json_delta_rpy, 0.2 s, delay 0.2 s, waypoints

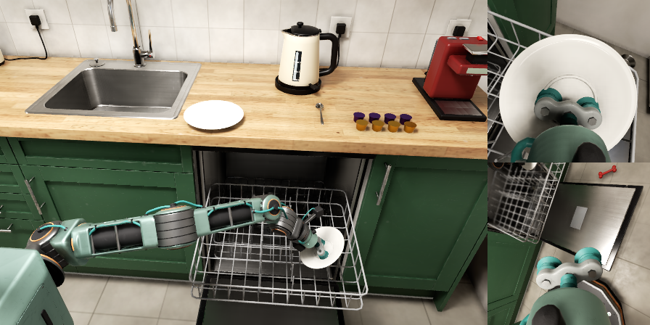R 473 -62 658, 32 56 -76, 55 -77 -33, 40. L 814 407 474, 71 10 -69, 14 -99 0, 0. Camera 620 -362 1359, -6 80 -59, 100 8 0

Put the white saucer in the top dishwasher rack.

{"right": {"position": {"x": -0.6, "y": 0.2, "z": -0.9}}, "left": {"position": {"x": -0.6, "y": 0.0, "z": -0.4}, "rotation": {"roll": 0.2, "pitch": -0.4, "yaw": 0.1}}}
